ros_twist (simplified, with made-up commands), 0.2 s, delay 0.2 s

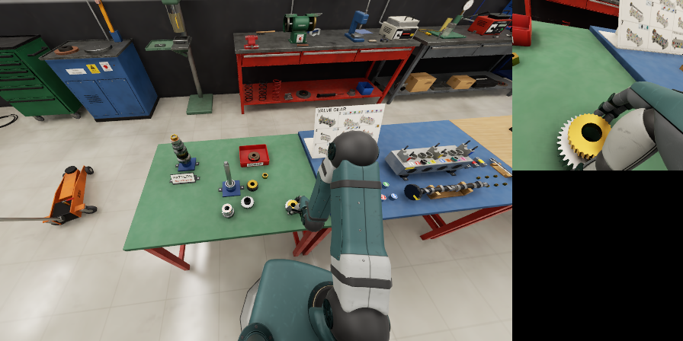R 460 135 20, 12 42 -90, 96 -27 0, 76, tips 15 2 125, 21 92 126, 4 94 126. Base. Camera 12 196 842, 59 19 -79, 30 -95 0

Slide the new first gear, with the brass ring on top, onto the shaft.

twist: {linear: {x: 0.000, y: 0.000, z: 0.000}, angular: {x: 0.00, y: 0.00, z: 0.00}}
gripper: {position: 0.078}
thumb: {thumb_x: -0.002, thumb_y: -0.082, thumb_z: -0.010}
index: {index_x: 0.003, index_y: 0.046, index_z: -0.011}
middle: {middle_x: 0.001, middle_y: 0.030, middle_z: -0.001}
cmd_vel: {linear: {x: 0.000, y: 0.000}, angular: {z: 0.00}}
